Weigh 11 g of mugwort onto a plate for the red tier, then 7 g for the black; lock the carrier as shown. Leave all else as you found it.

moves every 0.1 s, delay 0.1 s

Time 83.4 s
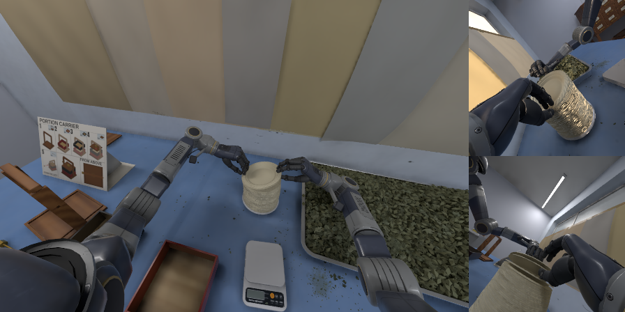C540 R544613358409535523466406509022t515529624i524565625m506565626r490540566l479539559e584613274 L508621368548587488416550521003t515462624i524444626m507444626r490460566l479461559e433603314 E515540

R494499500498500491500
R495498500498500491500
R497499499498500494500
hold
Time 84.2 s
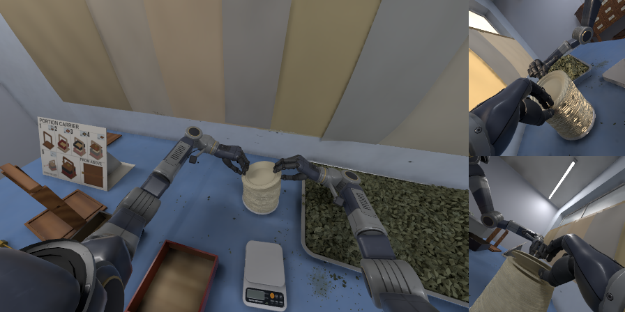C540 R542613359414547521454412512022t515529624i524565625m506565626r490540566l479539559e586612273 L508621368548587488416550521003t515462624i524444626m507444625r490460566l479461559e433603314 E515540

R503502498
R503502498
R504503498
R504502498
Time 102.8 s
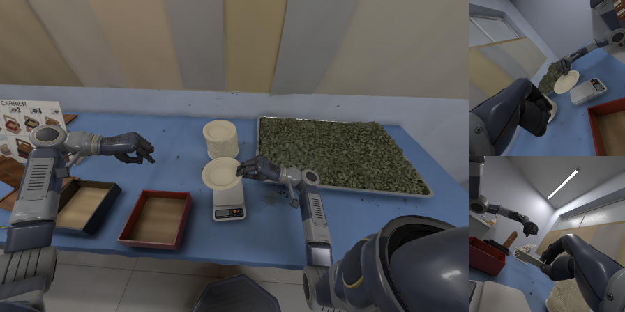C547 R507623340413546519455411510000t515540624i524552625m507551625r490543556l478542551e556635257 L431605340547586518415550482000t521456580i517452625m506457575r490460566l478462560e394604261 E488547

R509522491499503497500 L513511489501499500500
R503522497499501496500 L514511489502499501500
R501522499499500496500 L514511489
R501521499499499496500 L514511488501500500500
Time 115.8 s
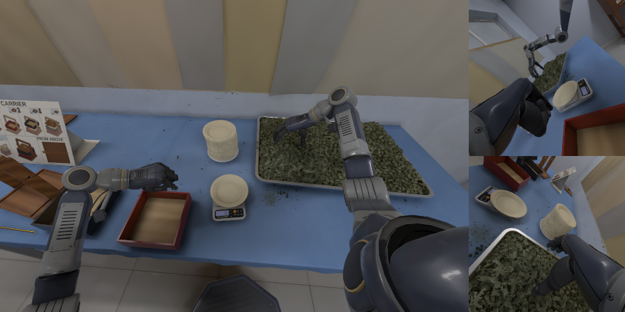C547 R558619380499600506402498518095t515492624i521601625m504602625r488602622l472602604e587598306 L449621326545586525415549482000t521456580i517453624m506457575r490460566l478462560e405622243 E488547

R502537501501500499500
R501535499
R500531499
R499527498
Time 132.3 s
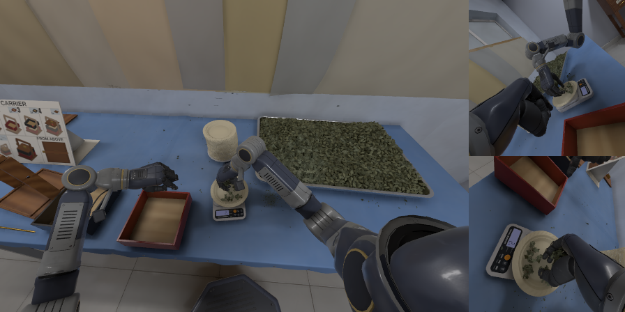C547 R498643339525597502405524519022t515527624i520565625m504564625r487562622l472570610e566620295 L449621326545586525415550482000t521456580i517453624m506457575r490460566l478462560e405622243 E488547

hold
hold
hold
hold
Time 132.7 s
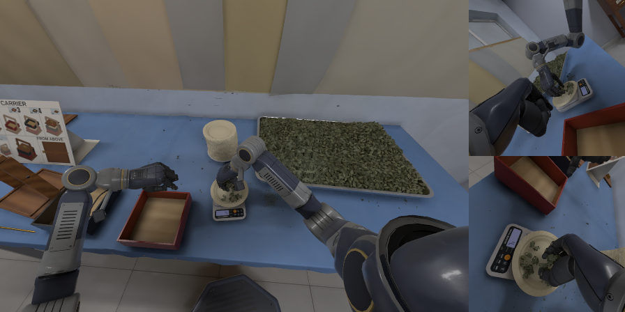C547 R498643339525597502405524519021t515529624i521565625m504564625r487565622l472567609e566620295 L449621326545586525415550482000t521456580i517453624m506457575r490460566l478462560e405622243 E488547

hold
hold
Rt500492500i500508500m500509500r500508500l500509500
Rt500485500i500515500m500513500r501510500l501513500
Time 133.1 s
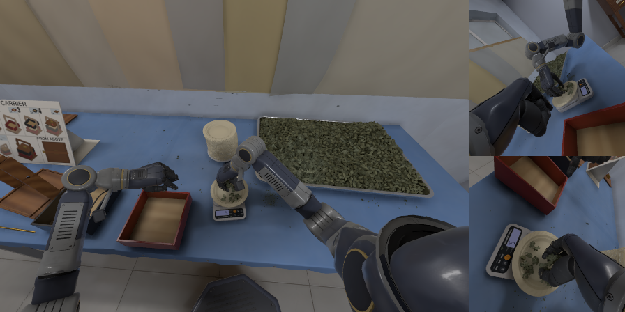C547 R498643339525597502405524519021t515529624i521565625m504564625r487565622l472567609e566620295 L449621326545586525415550482000t521456580i517453624m506457575r490460566l478462560e405622243 E488547

R501498499t500487500i500513500m500513500r501510500l500512500
Rr500509500l500507500
R500498500
R500498500
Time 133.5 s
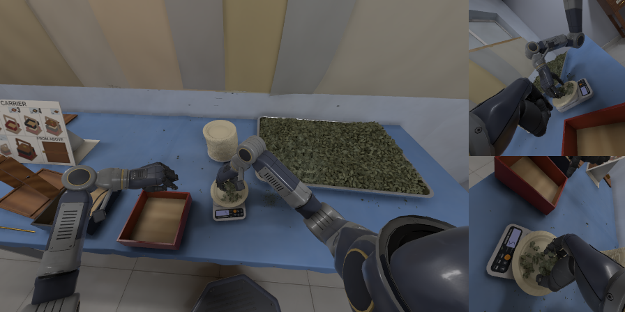C547 R498643339525597502405524519048t515515624i521579625m504578625r488577622l473580609e566620295 L449621326545586525415550482000t521456580i517453624m506457575r490460566l478462560e405622243 E488547

R501498499
R501498499
R500498499
R500498499
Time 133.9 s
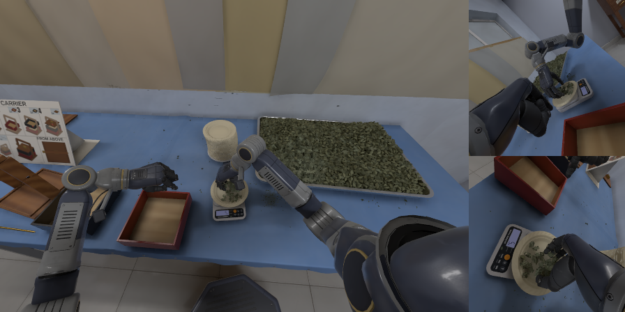C547 R498642339525597502405524519050t515514624i521579625m504579625r487580622l472581609e566620296 L449621326545586525415550482000t521456580i517453624m506457575r490460566l478462560e405622243 E488547

hold
hold
hold
hold
hold
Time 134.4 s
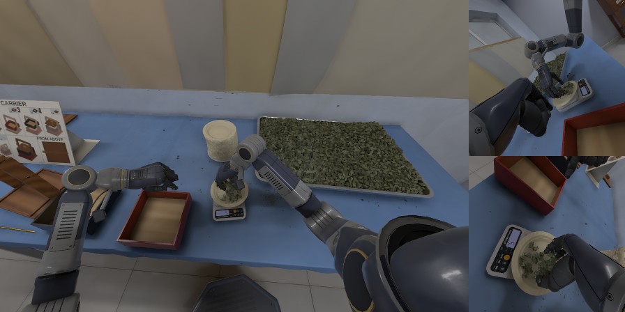C547 R498642339525597502405524519050t515514624i521579625m504579625r487580622l472581609e566620296 L449621326545586525415550482000t521456580i517453624m506457575r490460566l478462560e405622243 E488547

hold
R501494499
R501489499
R500488499
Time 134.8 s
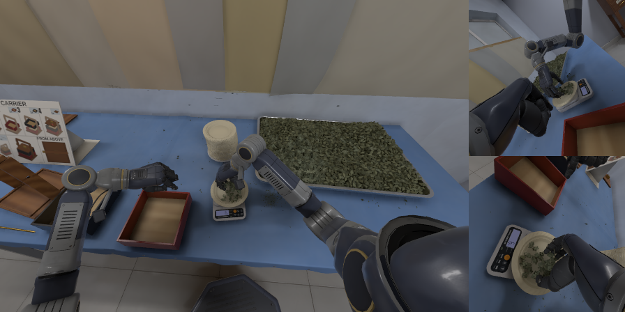C547 R498641339525597502405524519050t515514624i521579625m504579625r487580622l472581609e566620296 L449621326545586525415550482000t521456580i517453624m506457575r490460566l478462560e405622243 E488547

R500487499
R500486499
R500484500
R501481499
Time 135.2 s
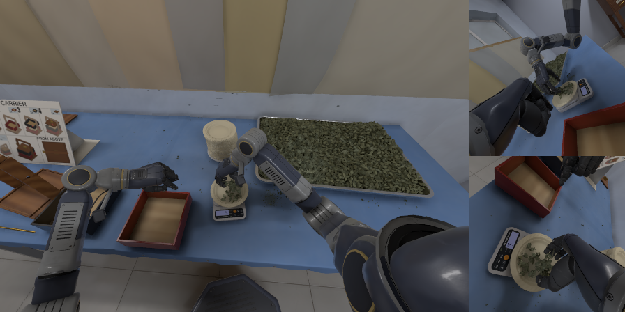C547 R498635339525597502405524519050t515514624i521579625m504579625r487580622l472581609e566617299 L449621326545586525415550482000t521456580i517453624m506457575r490460566l478462560e405622243 E488547

R501478499
R500476499
R500476499
R501485499
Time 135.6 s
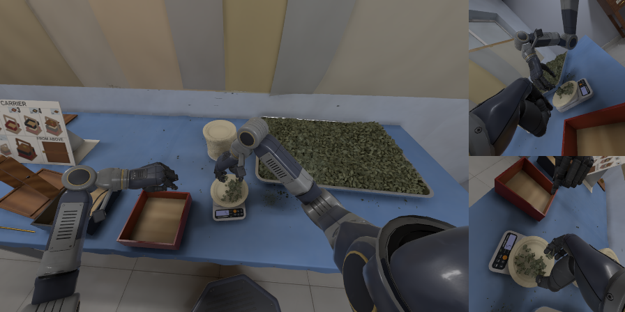C547 R498626339525597502405524519050t515514624i521579625m504579625r487580622l472581609e564613304 L449621326545586525415550482000t521456580i517453624m506457575r490460566l478462560e405622243 E488547

R501495499
hold
hold
hold
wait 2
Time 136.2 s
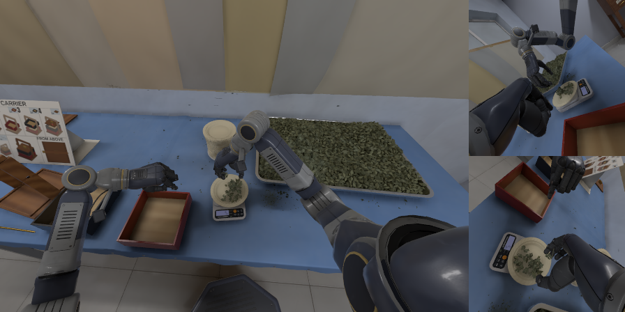C547 R498622339525597502405524519050t515514624i521579625m504579625r487580622l472581609e564611306 L449621326545586525415550482000t521456580i517453624m506457575r490460566l478462560e405622243 E488547

hold
R501500500
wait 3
R520498511501504504500t500492500i500508500m500508500r500508500l500508500e515502493
R541497524503507508500t500484500i500516500m500516500r500516500l501511498
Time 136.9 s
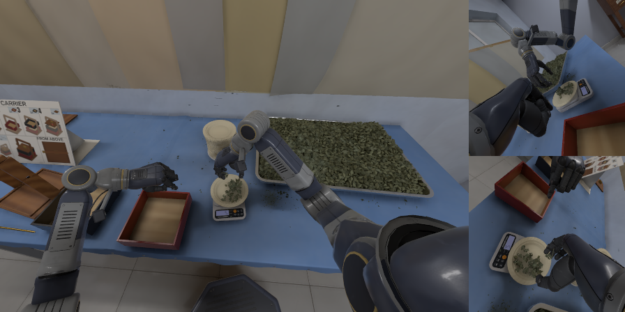C547 R498623339525597502405524519050t515514624i521579625m504579625r487580622l472581609e564611306 L449621326545586525415550482000t521456580i517453624m506457575r490460566l478462560e405622243 E488547

R549497529503508509500t500482501i500521500m500521500r500521500l500514496
R548497528503508509500t500486500l500512495
R548497528503508509500t500492499
R547497527502508508500
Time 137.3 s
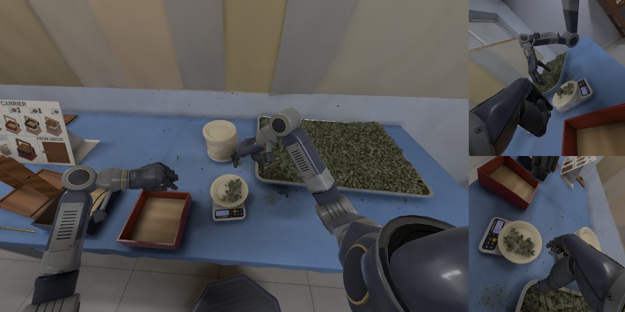C547 R517622351512599504406511531090t515495625i521601626m504600626r487601622l473596606e574615298 L449621326545586525415549482000t521456580i517453624m506457575r490460566l478462560e405622243 E488547

R548496525502506506500
R549495523502503503500
R550494520e518487502
R550493518500501500500e519484504
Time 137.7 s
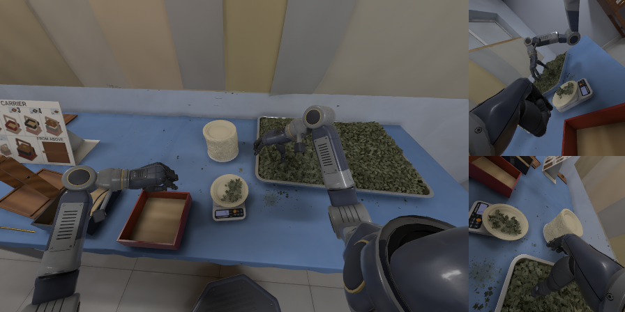C547 R538620363503600506408500539095t515492624i521602625m504602625r487603622l472601604e581614295 L449621326545586525415550482000t521456580i517453624m506457575r490460566l478462560e405622243 E488547

R551493517e517483505
R550494517e516481507
R546497516
R540503513
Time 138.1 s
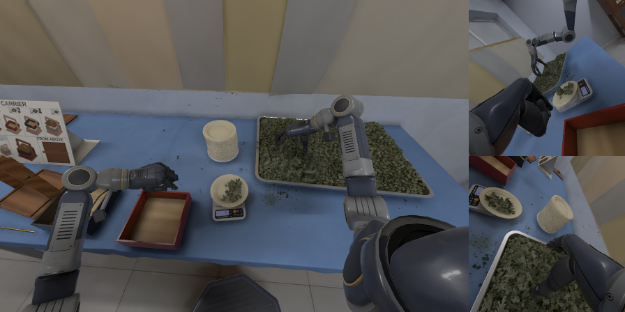C547 R560618372503600506408500540095t515492624i521602625m504602625r487603622l472601604e589606297 L449621326545586525415549482000t521456580i517453624m506457575r490460566l478462560e405622243 E488547

R528516509
R515528504
R505536501
R500537500
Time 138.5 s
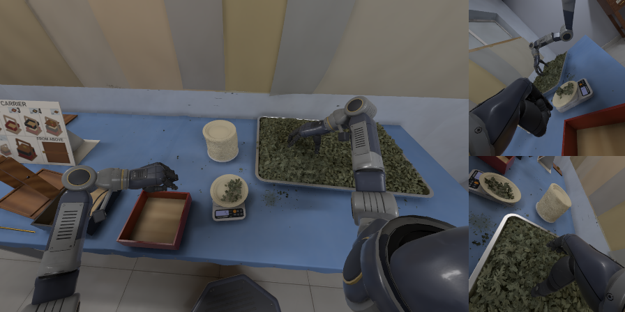C547 R573625376503600506408500540095t515492624i521602625m504602625r487603622l472601604e591604297 L449621326545586525415549482000t521456580i517453624m506457575r490460566l478462560e405622243 E488547

R499534499
R499529499
R500526499
R500523499
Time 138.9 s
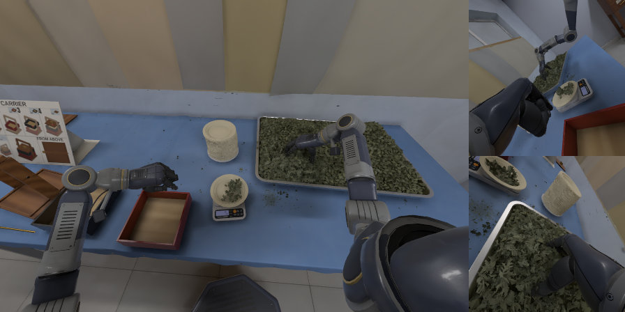C547 R574640377503600506408500540095t515492624i521602625m504602625r487603622l472601604e588610294 L449621326545586525415549482000t521456580i517453624m506457575r490460566l478462560e405622243 E488547

R499514498
hold
R500500499
hold
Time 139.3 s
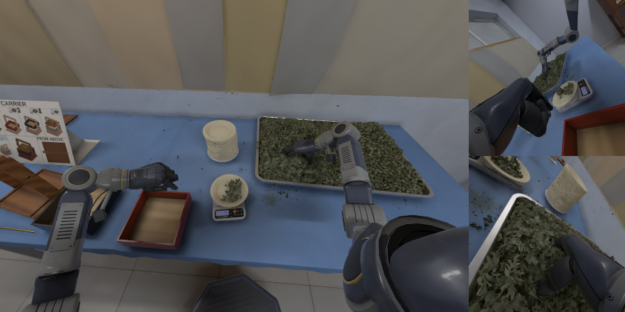C547 R574646376503600506408500540095t515492624i521602625m504602625r487603622l472601604e587612293 L449621326545586525415549482000t521456580i517453624m506457575r490460566l478462560e405622243 E488547

Ri500499500
Rl499501499
Rt501501500
Rt500506501i500497499m500497500r500497500l499498501
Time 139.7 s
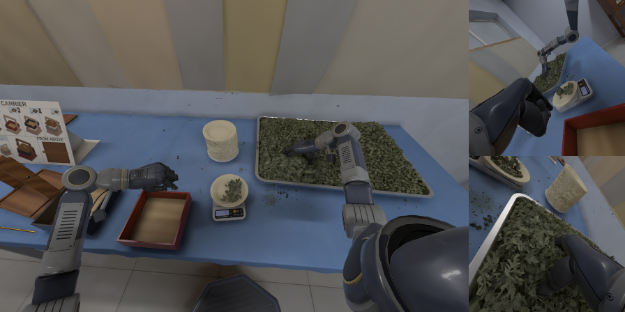C547 R574646376503600506408500540095t515492624i521601626m504602625r487603622l472601604e587612293 L449621326545586525415549482000t521456580i517453624m506457575r490460566l478462560e405622243 E488547

R500499499500500499500t500507501i500495500m500495500r500496500l500495503
R501499499499500497500t500507501i500495500m500495500r500496500l500494503
R502500498498500496500t500505500i500494500m500495500r500496500
R502500498498500496500t500504500i500495500m500495500r500496500
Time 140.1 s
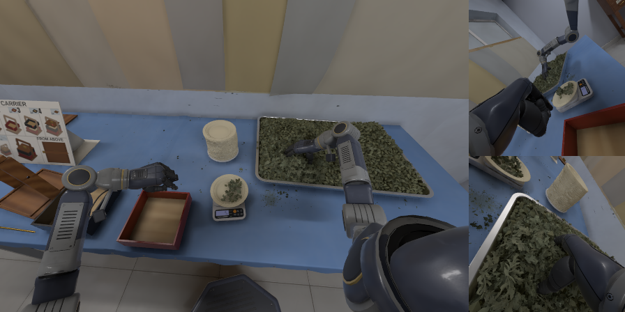C547 R574646376505600505408502540085t515497625i521597625m504597625r487599622l472595607e587611293 L449621326545586525415549482000t521456580i517453624m506457575r490460566l478462560e405622243 E488547

R502500498498501496500t500504500i500495500m500495500r500496500l500496501
R502499498498501496500t500504500i500494500m500495500r500495500l500496501
R502499498498500496500t500504500i500494500m500495500r500495500l500495501e504495502
R502500499499500496500t500504500i500494500m500495500r500495500l500493501
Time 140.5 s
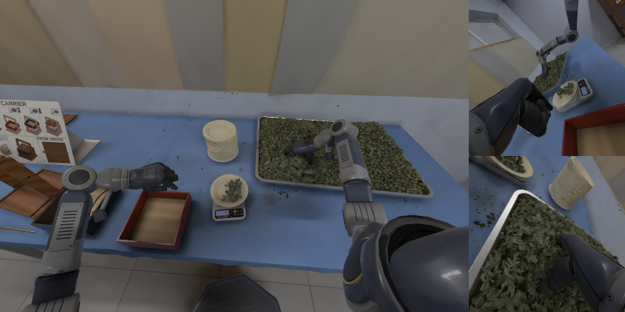C547 R575646376511599502409509540074t515502625i521590625m504592625r487594622l472590609e587611294 L449621326545586525415549482000t521456580i517453624m506457575r490460566l478462560e405622243 E488547

R503500499499500496500t500504500i500494500m500495500r500495500l500493500
R502499498498500496500t500504500i500494500m500495500r500495500l500495500
R502499498498501496500t500504500i500494500m500495500r500495500l500495500
R502500498498501496500t500504500i500495500m500495500r500495500l500494500
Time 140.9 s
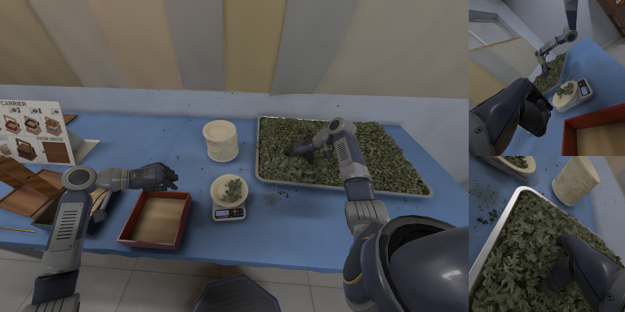C547 R576646375517599500410516540063t515506624i521583625m504586625r488588622l473583609e589609294 L449621326545586525415549482000t521456580i517453624m506457575r490460566l478462560e405622243 E488547

R502500498499500496500t500504500i500495500m500495500r500495500
R502499498499500496500t500504500i500495500m500495500r500495500l500495500
R503499498498501496500t500504500i500495500m500495500r500495500l500494500
R502500498498501497500t500505500i500495500m500495500r500495500
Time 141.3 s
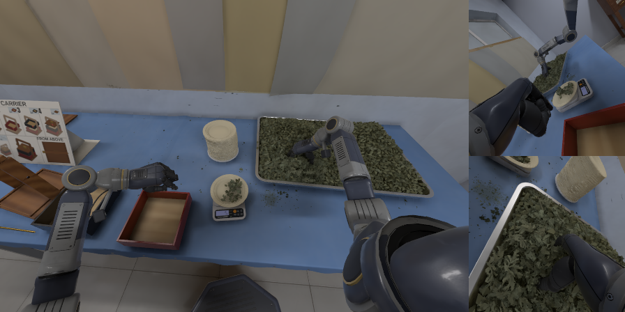C547 R577646375523597498411522540054t515510624i521577625m504581625r488582622l473577609e589608295 L449621326545586525415549482000t521456580i517453624m506457575r490460566l478462560e405622243 E488547

R502500498498500497500t500505500i500495500m500495500r500495500l500495500
R502500498498500496500t500505500i500495500m500495500r500495500l500495500
R502500498499500496500t500505500i500495500m500495500r500495500l500495500
R502499498499500496500t500505500i500495500m500495500r500495500l500495500
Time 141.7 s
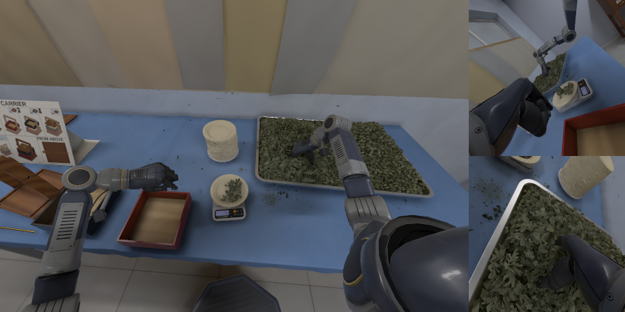C547 R578646374529596494413528540043t515516624i521572625m504574625r488576622l472570609e589607296 L449621326545586525415549482000t521456580i517453624m506457575r490460566l478462560e405622243 E488547

R502499498498501496500t500505500i500495500m500495500r500495500l500495500
R502500499498501496500t500505500i500495500m500495500r500495500l500495500
R502500498498500496500t500506500i500495500m500495500r500495500l500495500
R502499498499500496500t500506500i500495500m500495500r500495500l500495500
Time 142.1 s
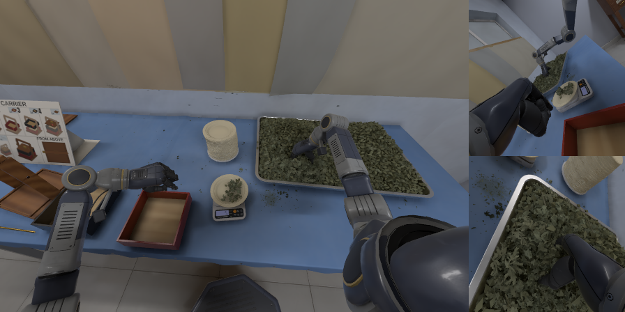C547 R580646374534594492415535540032t515521625i521566625m504569625r488570622l472564609e589606297 L449621326545586525415549482000t521456580i517453624m506457575r490460566l478462560e405622243 E488547

R502499498499500496500t500506500i500494500m500495500r500495500l500495500
R502500498498500496500t500506500i500494500m500494500r500495500l500495500
R502500498498501496500t500506500i500494500m500494500r500495500l500495500
R502500498499501496500t500506500i500494500m500494500r500495500l500495500
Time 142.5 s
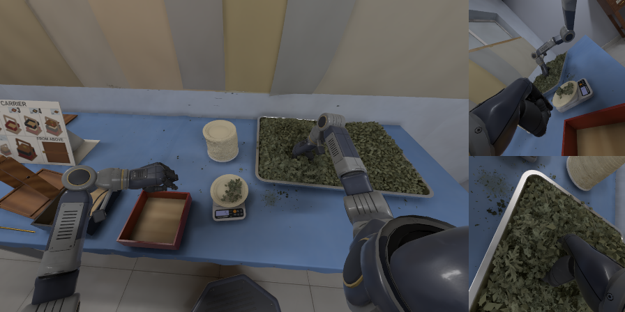C547 R581646373540591489417541539019t515527625i521560626m504563626r488564622l472558609e589606298 L449621326545586525415549482000t521456580i517453624m506457575r490460566l478462560e405622243 E488547

R502500498499500497500t500507500i500493500m500494500r500494500l500495500
R502500498498500497500t500507499i500493499m500494499r500494500l501494500
R502499498498500496500t500508499i500492498m500494499r500494500
R502499498499500496500t500507499i500493498m500494499r500494500
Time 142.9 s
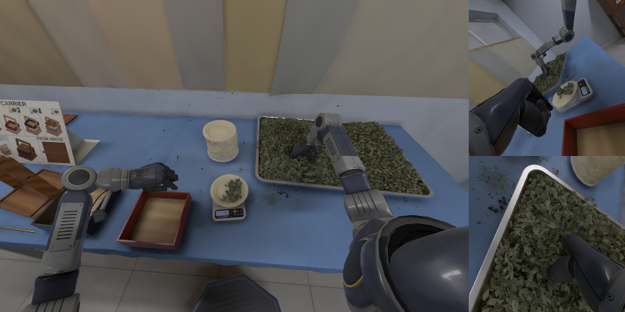C547 R582647373545588487420546538006t515533625i521553626m504555626r488557622l472552610e589605299 L449621326545586525415549482000t521456580i517453624m506457575r490460566l478462560e405622243 E488547

Rt500506500m500495500r500494500
R500500499500500499500t500506500m500495500r500494499
Rt500508500i499497499m500495500
R500499499t501511496i499495498m500497498
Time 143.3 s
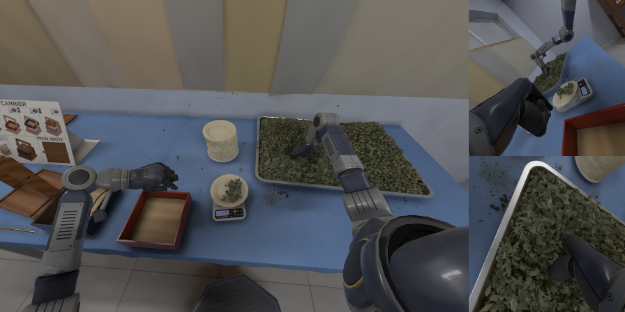C547 R582647373548586486422550538000t514537625i522549625m504550626r488550622l473549609e588604299 L449621326545586525415549482000t521456580i517453624m506457575r490460566l478462560e405622243 E488547

Rt503521492i498489496m501495497
Rt505530485i497483492m501492495r500499500
Rt505530484i497482491m501491495
Rt505528485
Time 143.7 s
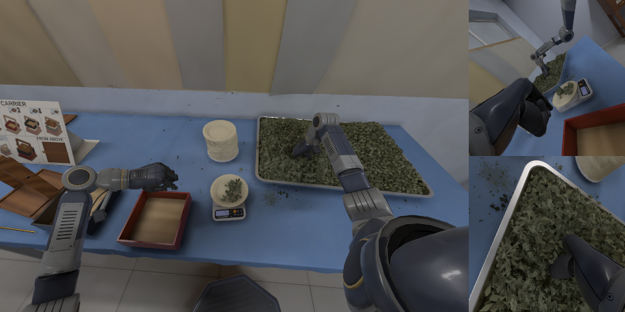C547 R582646372548586486422550538000t514545623i522548625m504548625r488548621l473549609e588604299 L449621326545586525415549482000t521456580i517453624m506457575r490460566l478462560e405622243 E488547

Rt506526487
Rt506524487
hold
hold
